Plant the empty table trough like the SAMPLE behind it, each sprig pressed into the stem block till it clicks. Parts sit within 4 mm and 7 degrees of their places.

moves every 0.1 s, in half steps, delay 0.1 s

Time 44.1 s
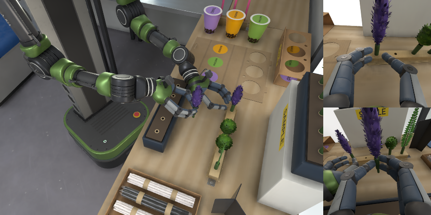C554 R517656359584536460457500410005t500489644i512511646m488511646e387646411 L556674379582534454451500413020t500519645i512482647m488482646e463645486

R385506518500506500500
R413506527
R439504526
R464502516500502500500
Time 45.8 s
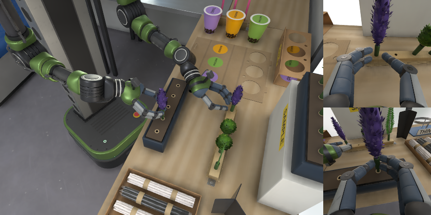C554 R496661362583536457454500411006t500488645i512512646m488511646e372646421 L556674379582535454451500413020t500519645i512482647m488482646e464645486

hold
hold
R500510500t500519490i500482492m500484493
R500520500t500526485i500477488m500478489
R500526502i500476488
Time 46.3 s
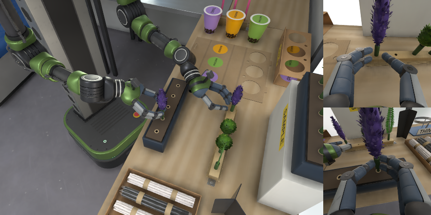C554 R496662362582536457454500411006t500488644i512512646m488511646e372646421 L556674379582535454451500413020t500519645i512482647m488482646e464645486

R498526502m500478489
R498526502
R498526502
R498526502
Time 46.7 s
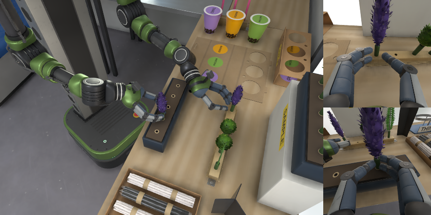C554 R496665362583535457454500411005t500489644i512512646m488511646e372646421 L556674379582534454451500413020t500519645i512482647m488482646e464645486

R498526502
Rt500526485i500477488
hold
hold
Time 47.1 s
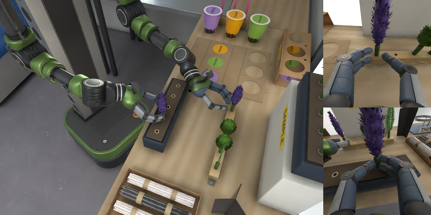C554 R496665362583534456453500411005t500489644i512512646m488511646e372646421 L556673380582534454451500413020t500519645i512482647m488482646e464645486

R498512502t500524487i500478490m500480491 L509502495
R498502502t500517492i500485494m500485494 L517504490
R498498502t500506497i500495498m500495498 L524504486
R496498502t500499500i500501500m500501500 L524502486t500497500i500504500m500504500
R489496505t500498500i500502500m500502500 L517498492t500496500i500505500m500505500
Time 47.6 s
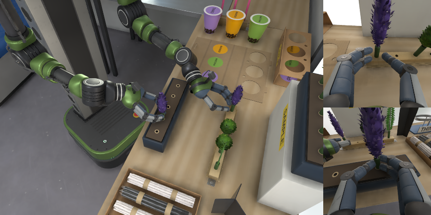C554 R496665362583536457454500411008t500488644i512513647m488512646e372646421 L559674377582534454451500413019t500519645i512482647m488482646e466645483

R479494512t500497500i500503500m500503500 L510498497i500505500
R462488520t500497500i500504500m500504500 Lt500496500i500505500m500505500
R447484522 Lt500496500i500505500m500505500
R443484508t500498500i500503499m500503500 Lt500496500i500505500m500505500
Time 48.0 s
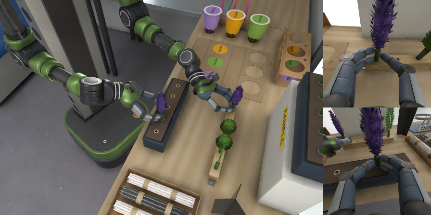C554 R491664365582537457454500411015t500484644i512516647m488515646e368645425 L561674377582535454451500413010t500515645i512487647m488487647e467644482

R447484484t500497501i500502500m500503500 L498496500t500499500i500501500m500501500
R455484451 L498484500t500495498i500504498m500504498
R462486421498502500500 L500468500t500489495i500508496m500508496
R467486396t500498500 L500444502t500486493i500511495m500510495
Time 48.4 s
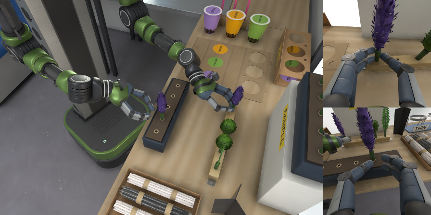C554 R484662359583536457454500411019t500482645i512518647m488518646e367645427 L561672377582535454451500413007t500514645i512489647m488489646e467644482

R472486384t500499500 L498426504t500487494
R490486386500502498500 L487426509i500511496m500510496
R515488399 L474434515
R551492417 L451452527
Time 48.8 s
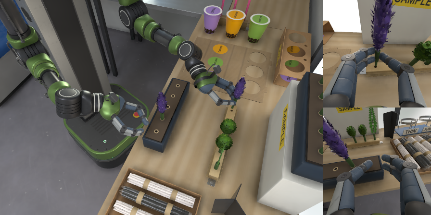C554 R482660341583536456453500412021t500481645i512518647m488518646e376646419 L559661378582535454451500413005t500512644i512490646m488490646e465645484

R584496435498502500500 L428464536500498500500
R610506452498504500500 L401474539500494500500
R624516467 L383478540500492500500
R629530480 L370484532500490500500
